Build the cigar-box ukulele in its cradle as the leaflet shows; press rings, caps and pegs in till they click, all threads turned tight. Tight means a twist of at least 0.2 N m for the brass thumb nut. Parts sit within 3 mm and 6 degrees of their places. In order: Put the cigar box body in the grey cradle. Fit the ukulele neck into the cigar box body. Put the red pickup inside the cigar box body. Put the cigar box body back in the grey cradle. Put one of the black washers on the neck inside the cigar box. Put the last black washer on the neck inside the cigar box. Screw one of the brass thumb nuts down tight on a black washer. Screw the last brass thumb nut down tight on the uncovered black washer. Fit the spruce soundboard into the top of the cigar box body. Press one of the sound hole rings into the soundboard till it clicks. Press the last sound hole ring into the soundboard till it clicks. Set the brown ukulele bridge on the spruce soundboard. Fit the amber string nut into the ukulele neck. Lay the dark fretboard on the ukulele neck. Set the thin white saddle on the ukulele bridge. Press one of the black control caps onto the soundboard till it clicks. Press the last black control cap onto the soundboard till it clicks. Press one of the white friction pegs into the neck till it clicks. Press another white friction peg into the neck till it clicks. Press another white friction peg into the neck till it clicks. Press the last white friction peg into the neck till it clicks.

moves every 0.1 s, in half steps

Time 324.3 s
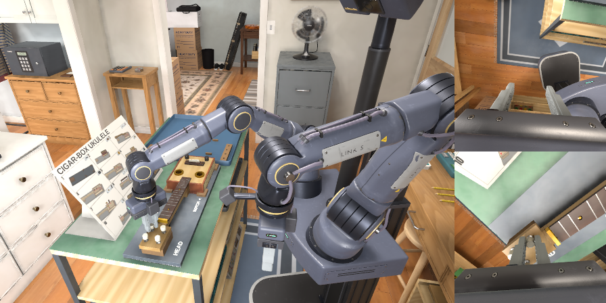C531 R438667423499600500573501568016e500587456 L520622357498600501517499599058e589548374

hold
hold
R496502499500500500500
hold
hold
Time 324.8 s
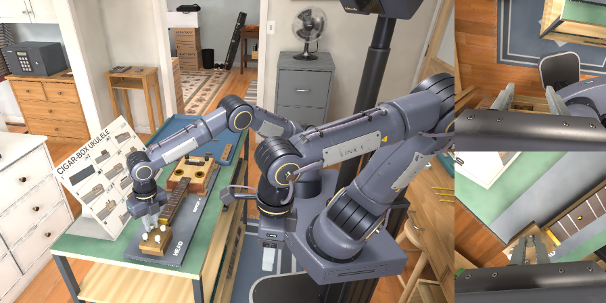C531 R438667423499600499574501568016e500586456 L520622357498600501517499599058e589548374

hold
R496502499500500500500
hold
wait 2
R496502499501498498510
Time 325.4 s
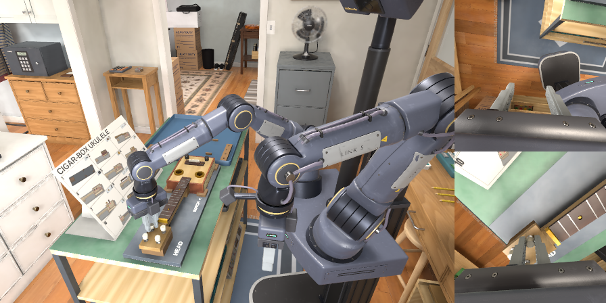C531 R438667423498600499574502567016e500586456 L520622357498600501517499599058e589548374

hold
hold
hold
R493498500
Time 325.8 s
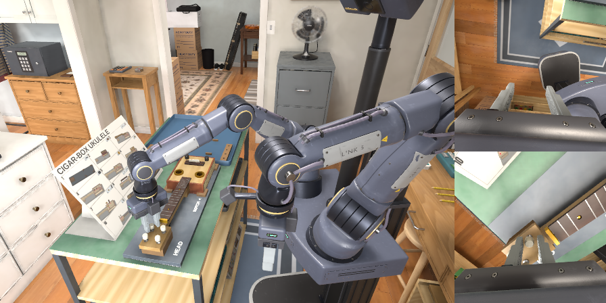C531 R439667423499600500574501568026e500586456 L520622357498600501517499599058e589548374

R493484500501498496500
R496466499501498496504
R504442501501500498500
R518426506500500500518
